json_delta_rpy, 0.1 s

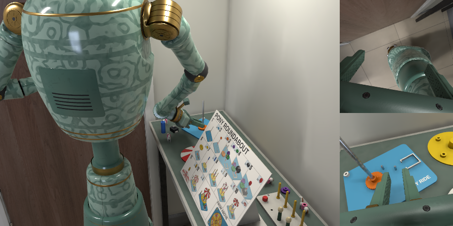R 395 -303 73, 42 -75 -51, -87 -50 1, 22. L 236 198 177, 21 -3 -98, -12 -99 0, 110. Base. Camera -1016 -500 866, 86 21 -46, 22 -98 -4

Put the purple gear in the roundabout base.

{"right": {"position": {"x": -15.9, "y": -10.0, "z": 0.4}, "rotation": {"roll": -2.5, "pitch": -1.3, "yaw": -4.3}, "grip": 0.23}}
